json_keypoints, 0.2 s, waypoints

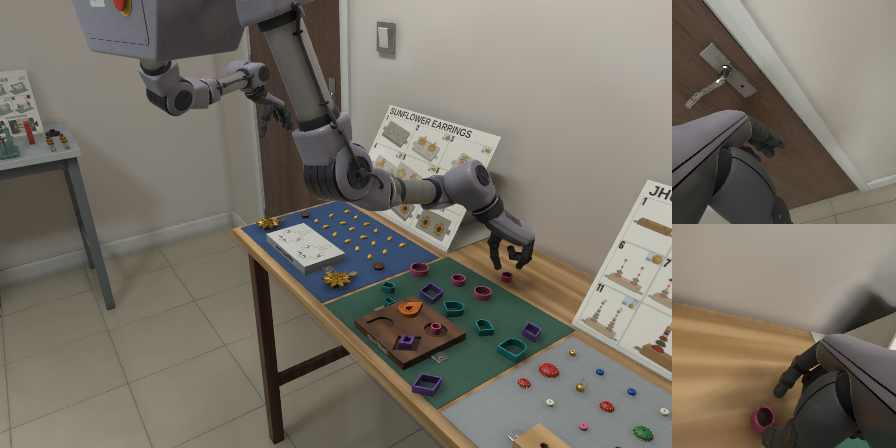R 464 -463 41, 0 0 -100, 56 -83 0, 17, tips 15 24 124, 22 69 125, 5 43 74, -11 40 66, -27 37 59. L 593 424 159, 0 0 -100, -100 0 0, 96, tips 15 12 123, 26 -105 124, 5 -106 125, -16 -106 122, -40 -102 103. Base. Camera -482 -837 614, 66 61 -44, 67 -74 -3
{"right": {"points": [464.4, -462.9, 160.7, 453.5, -448.0, 40.7, 474.4, -478.6, 40.7], "thumb": [15.3, 24.2, 124.3], "index": [22.4, 69.0, 125.4], "middle": [5.0, 43.5, 73.9], "ring": [-11.3, 39.9, 65.6], "little": [-27.0, 37.5, 59.4]}, "left": {"points": [592.6, 424.5, 278.5, 534.6, 424.5, 158.5, 650.6, 424.5, 158.5], "thumb": [15.0, 12.0, 123.1], "index": [25.9, -105.4, 124.4], "middle": [5.0, -106.2, 125.3], "ring": [-16.1, -106.3, 121.7], "little": [-39.7, -102.0, 103.2]}, "base": [0.0, 0.0, 0.000]}

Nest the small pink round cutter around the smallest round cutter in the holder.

{"right": {"points": [464.5, -462.2, 145.8, 453.9, -447.1, 25.8, 474.5, -477.6, 25.8], "thumb": [15.4, 24.1, 124.3], "index": [22.3, 68.9, 125.4], "middle": [5.0, 43.6, 72.8], "ring": [-11.5, 39.9, 65.7], "little": [-27.0, 37.5, 59.5]}, "left": {"points": [592.7, 424.4, 278.6, 534.7, 424.4, 158.6, 650.7, 424.5, 158.6]}, "base": [-0.2, -0.4, -0.001]}
